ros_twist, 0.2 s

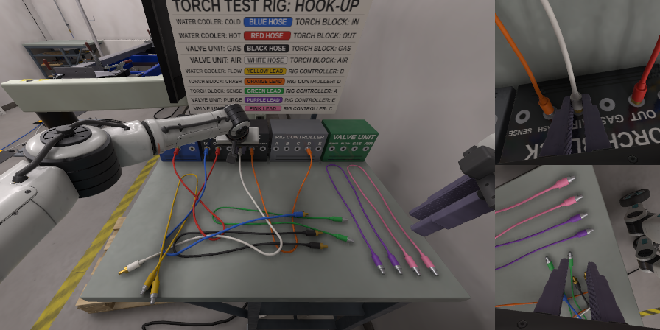R 339 -341 181, 11 17 -98, -85 53 0, 27. L 724 10 76, 60 -3 -80, 4 100 0, 14. Base. Head -2 41. Camera 155 -2 489, 76 -2 -65, -3 -100 0

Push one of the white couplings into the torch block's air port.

right_twist: {linear: {x: 0.000, y: 0.000, z: 0.000}, angular: {x: 0.00, y: 0.00, z: 0.00}}
right_gripper: {position: 0.027}
left_twist: {linear: {x: 0.000, y: 0.000, z: 0.000}, angular: {x: 0.00, y: 0.00, z: 0.00}}
left_gripper: {position: 0.000}
cmd_vel: {linear: {x: 0.000, y: 0.000}, angular: {z: 0.00}}
head: {pan: 0.00, tilt: 0.00}
